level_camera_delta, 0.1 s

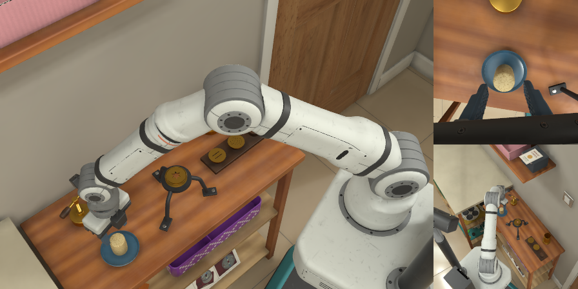R -244 1121 554, 0 100 0, 55 0 84, 52. Base. Camera 1221, 0 81 59, 100 -1 0

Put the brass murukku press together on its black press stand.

R501512498 B500500500
